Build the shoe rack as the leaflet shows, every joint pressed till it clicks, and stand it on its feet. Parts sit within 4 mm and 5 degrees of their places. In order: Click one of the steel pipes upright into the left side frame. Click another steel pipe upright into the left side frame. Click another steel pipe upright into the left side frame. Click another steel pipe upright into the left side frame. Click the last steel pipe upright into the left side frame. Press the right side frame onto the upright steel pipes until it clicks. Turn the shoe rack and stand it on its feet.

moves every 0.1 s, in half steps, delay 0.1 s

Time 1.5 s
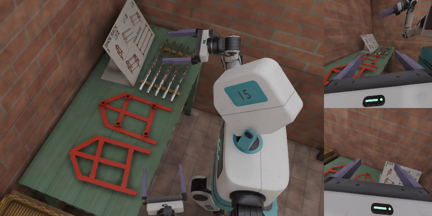C556 R517743489406529519517489598128e597786514 L515797381494507600599487507128e577837298

hold
B500500497
B500500488
B500500477
R501500502 B500500465
B500500455
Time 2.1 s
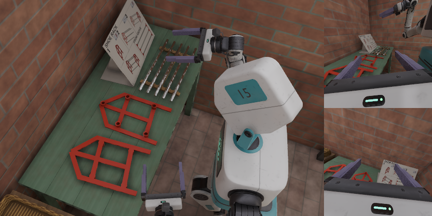C556 R522743493407529524522489597128e602786514 L515797385499507600599487502128e574837299

R501500502 L501500502 B500500446
B500500438
R501500502 B500500431
B500500427
R503500500 L498500501 B500500424
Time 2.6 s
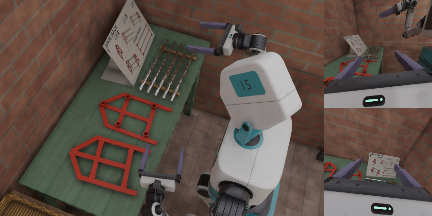C556 R551743509415529545543489590128e631786511 L519797405522507597597487479128e558837307

B500500423
R500500500 B500500424
B500500426
B500500430
B500500437
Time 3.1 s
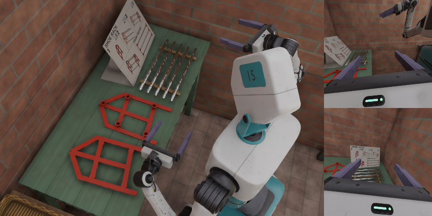C556 R591743518432529567567489573128e668787498 L530797428549507587587487452128e539837323

B500500445
B500500454
R497500500 B500500463
L499500498 B500500474
B500500486
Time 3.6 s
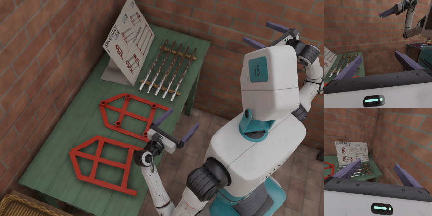C556 R616743518445529578579489560128e690786482 L540797440564507577577487437128e529837337

R497500500 L499500498 B502500499
B508500515
B517500531
R495502504 L497502500 B527501546
B534502557
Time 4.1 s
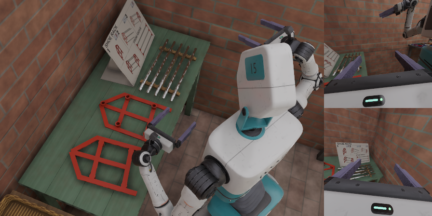C556 R606743522441529575576489564128e686786487 L534797440560507580580487441128e528837338

R496500501 B538502565
B538502568
B537503565
B533502558
B527501547
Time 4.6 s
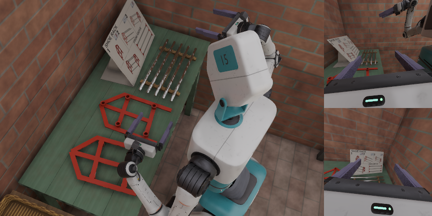C556 R556743534425529559558489580128e644786518 L507797436539507592592487462128e526837335

B518501532
B509501515
R506498498 L503498500
hold
hold
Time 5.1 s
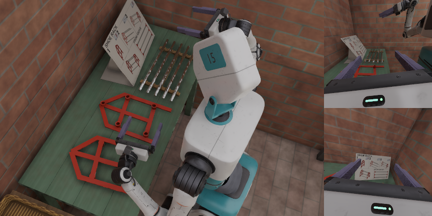C556 R539743534420529553552488585128e623786528 L498797434531507595594487470128e525837334

hold
hold
hold
R494514505490500501460
R485534510477502501460
R473562518460506500460
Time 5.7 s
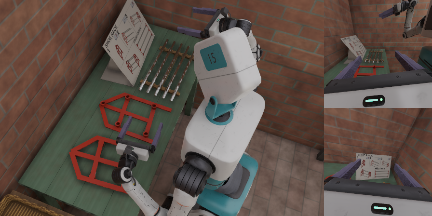C556 R539745535420532551552493585128e623787528 L498797434531507595594487470128e525837334

R469586522446510499460
R477604520438516495460
R492614515435522492460
R511622509437528488460e520520483
R522626505439532484461e541508480
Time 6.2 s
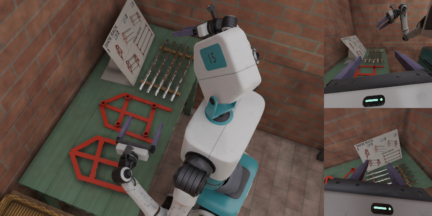C556 R534772540429559538564534569060e622794525 L498797434531507595594487470128e525837334

R528626502442534481500e537504482
R526626499441536480500e531504484
R526626499439536481500e528504484
R526624499439534481500
R526624496439534481500
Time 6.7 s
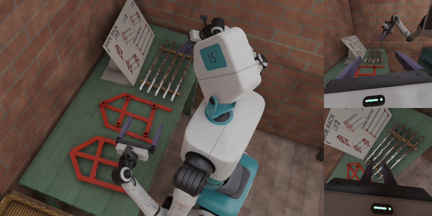C556 R541807540450586515586547518032e631796520 L498797434531507595594487470128e525837334

R525620495442534481500
R523612496445532482500e505510490
R520600496450530485500e509496498
R514574498463524487500
R510548499477514491500
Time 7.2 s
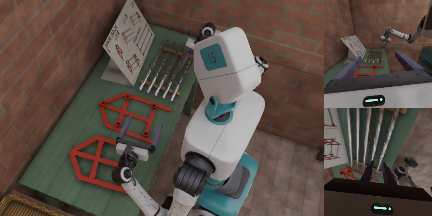C556 R547838539464591480591529470032e633800517 L498797434531507595594487470128e525837334

R503520500490506498500
R502506499497502500500
hold
hold
R497510503
R495522504
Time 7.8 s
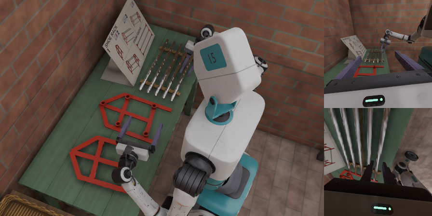C556 R548842539465590474590524464032e632801517 L498797434531507595594487470128e525837334

R493534504
R491542505503500500500
R491538505
R493528504500500500468
R496514501500500500500
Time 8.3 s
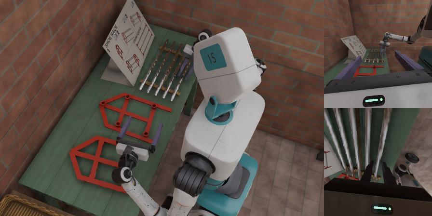C556 R546850540465591475590525464032e631803516 L498797434531507595594487470128e525837334

hold
hold
hold
hold
R500496500
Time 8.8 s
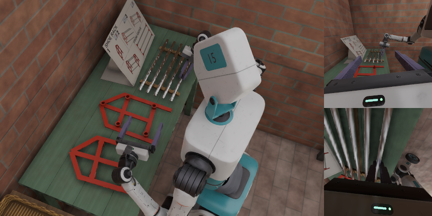C556 R545852540465591475590525464014e631804516 L498797434531507595594487470128e525837334

R500484500
R497466500501498502500
R482444492504492507500
R464430483508484512500
R440430473515470521500
